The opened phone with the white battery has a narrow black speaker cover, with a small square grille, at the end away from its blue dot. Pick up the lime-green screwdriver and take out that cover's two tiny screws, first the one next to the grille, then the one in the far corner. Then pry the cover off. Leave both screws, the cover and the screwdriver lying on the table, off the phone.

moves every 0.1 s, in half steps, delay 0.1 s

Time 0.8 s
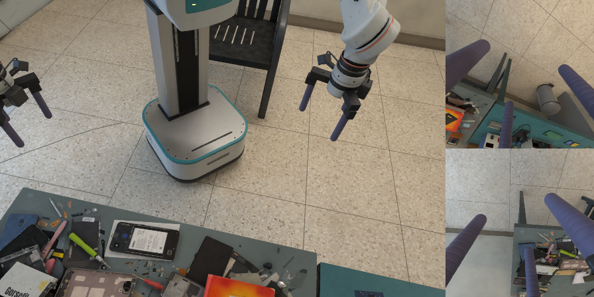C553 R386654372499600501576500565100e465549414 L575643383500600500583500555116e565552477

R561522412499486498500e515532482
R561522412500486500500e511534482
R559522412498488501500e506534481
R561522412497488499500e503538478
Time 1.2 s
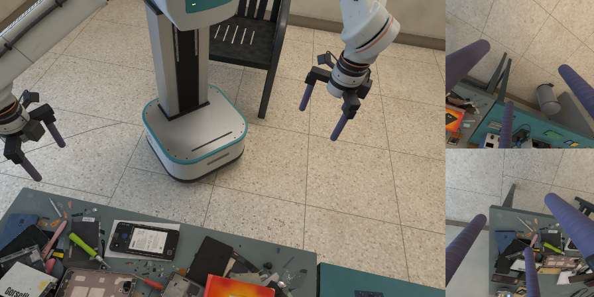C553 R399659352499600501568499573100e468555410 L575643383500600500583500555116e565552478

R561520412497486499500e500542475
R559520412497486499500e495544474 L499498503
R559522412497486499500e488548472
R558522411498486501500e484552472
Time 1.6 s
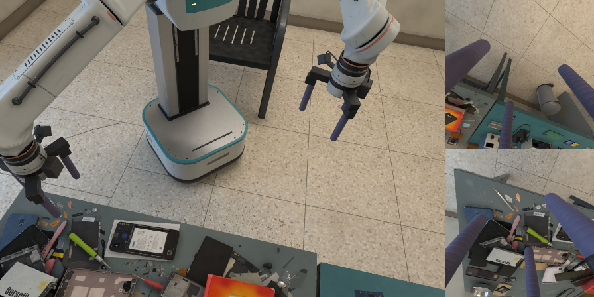C553 R413665332500600501561499580100e469564405 L575643383500600500583500555116e565551478

R552518423498488501500e482550472
R540512442497492499500e485542480
R523506467497494499500
hold
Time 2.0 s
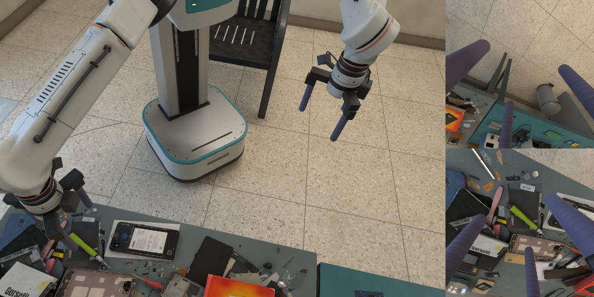C553 R423669316500600501554499584100e465573400 L575643382500600500583500555116e565552478

hold
hold
R501496502
hold
hold
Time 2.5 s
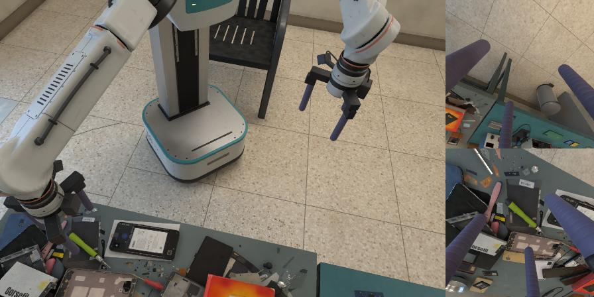C553 R424669315500600500553500585100e465574400 L575643383500600500583500555116e565552478

R499494504
hold
hold
hold
R498508501500502500460
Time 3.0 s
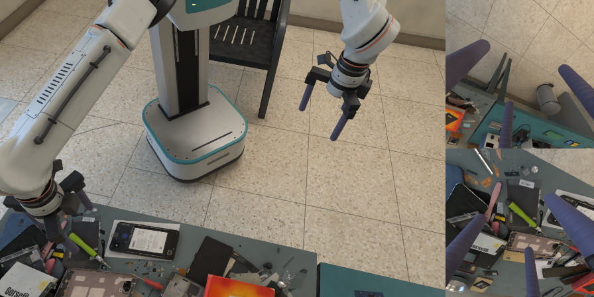C553 R423669316500600500553500585100e465574400 L575643383500600500583500555116e565552478

R497520499500502500460
R494534496498502501460
R494544494498502501462
R494546496500502500500
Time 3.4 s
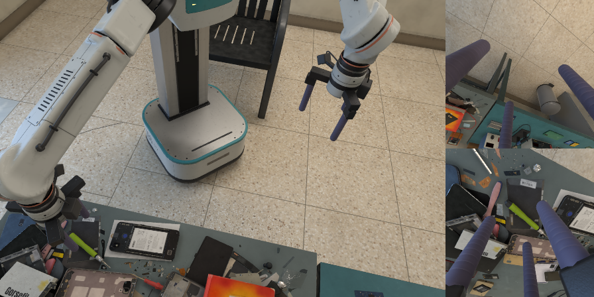C553 R423674315500600500554500584060e464577399 L575643383500600500583500555116e565552478

R496540495500502500500
R497530499498502501500e497534491
R499524503
R501516504
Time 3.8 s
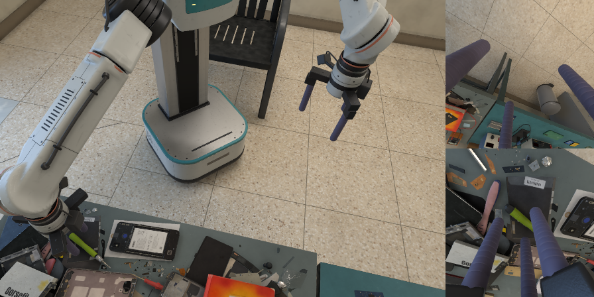C553 R422683313500600500556500583048e462583396 L575643382500600500583500555116e565552478

R501510502
hold
hold
R501496504500500500460
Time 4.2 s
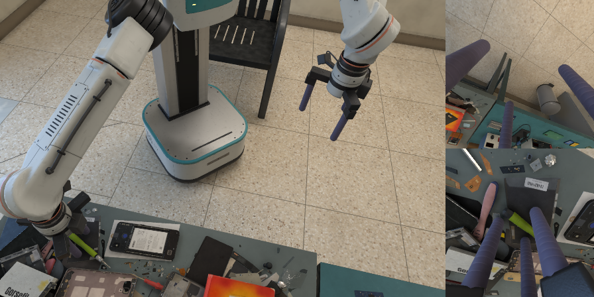C553 R422687313500600500556500583048e462585396 L575643383500600500583500555116e565552478

R501496504500500500460
R501496504500500500460
R501498502500500500464
hold
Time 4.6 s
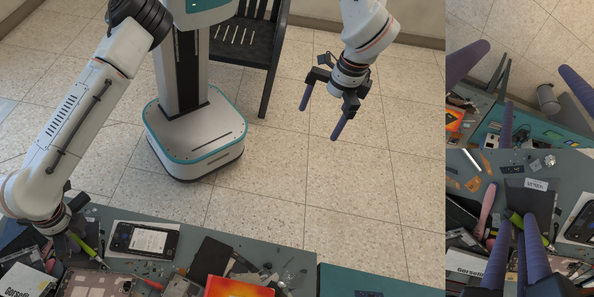C553 R422686313500600500556500583021e462585396 L575643383500600500583500555116e565552478

R499498504
hold
hold
hold
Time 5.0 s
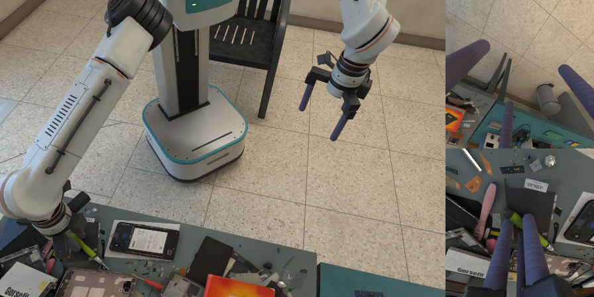C553 R422686313500600500556500583020e462585396 L575643383500600500583500555116e565552478

hold
Re482492498
Re472482497
Re472484497
Re472486497
